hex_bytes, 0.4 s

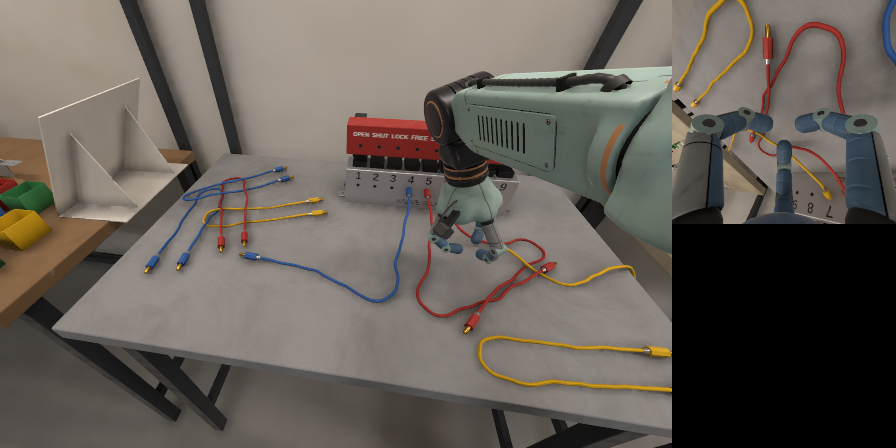R 244 360 339, 32 94 -12, -30 22 93, 28, tips 0 -22 133, 19 11 133, -19 11 132. Base. Camera 1318, 0 66 75, 100 0 0

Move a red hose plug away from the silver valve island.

7BD6F584D8F3AAEC0DCD8800800800800800800800800800800800800
